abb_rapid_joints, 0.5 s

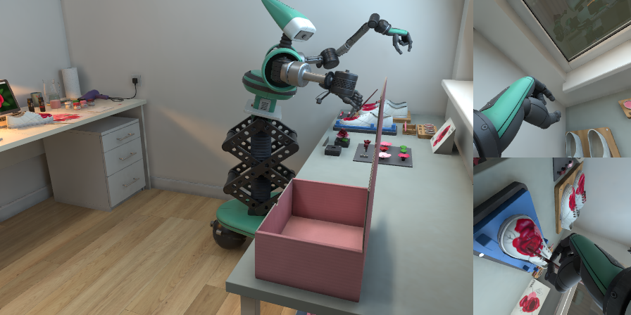R joints 96 38 -100 137 19 -91 17, 466 -65 99, 67 -53 -52, 49 84 -22, 0, tips 18 35 107, 19 53 108, 7 44 67, -10 42 59, -22 41 54. L joints 99 25 -48 82 38 -86 37, 699 126 365, 35 0 -94, -94 1 -35, 13, tips 15 -27 124, 15 -67 125, 6 -43 74, -10 -40 66, -21 -39 60. Torso joints 165. Base. Camera 51 -1978 519, -10 94 -34, 99 10 -2
T_ROB_R: MoveAbsJ [96.5,37.8,-99.8,137.0,19.4,-90.7,16.6], vmax, fine, tool0;
T_ROB_R: g_MoveTo 0.0;
T_ROB_R: Set_thumb [17.9,34.7,106.6];
T_ROB_R: Set_index [18.9,52.6,108.2];
T_ROB_R: Set_middle [6.7,44.3,67.0];
T_ROB_R: Set_ring [-9.8,41.9,59.4];
T_ROB_R: Set_little [-21.6,40.9,53.8];
T_ROB_L: MoveAbsJ [99.4,25.2,-48.1,81.9,37.8,-85.9,36.7], vmax, fine, tool0;
T_ROB_L: g_MoveTo 13.5;
T_ROB_L: Set_thumb [15.3,-26.6,123.8];
T_ROB_L: Set_index [15.1,-66.6,125.3];
T_ROB_L: Set_middle [6.4,-43.4,73.8];
T_ROB_L: Set_ring [-9.9,-40.0,66.2];
T_ROB_L: Set_little [-21.1,-39.3,59.5];
Set_torso [165.0];
Set_base [0.0,0.0,0.0];

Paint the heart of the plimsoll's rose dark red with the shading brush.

T_ROB_R: MoveAbsJ [96.4,40.2,-99.7,137.5,18.8,-87.3,15.6], vmax, fine, tool0;
T_ROB_R: Set_thumb [18.9,38.3,105.7];
T_ROB_R: Set_index [19.4,49.0,105.9];
T_ROB_R: Set_middle [6.7,44.3,67.3];
T_ROB_R: Set_little [-20.9,40.7,53.1];
T_ROB_L: MoveAbsJ [99.3,25.2,-48.1,81.9,37.9,-85.8,36.7], vmax, fine, tool0;
T_ROB_L: g_MoveTo 13.7;
T_ROB_L: Set_thumb [15.3,-26.7,123.8];
T_ROB_L: Set_index [14.8,-66.8,125.7];
T_ROB_L: Set_middle [6.4,-43.6,73.2];
T_ROB_L: Set_ring [-9.9,-39.9,66.2];
T_ROB_L: Set_little [-21.6,-39.3,59.4];
Set_base [0.0,-0.1,0.0];
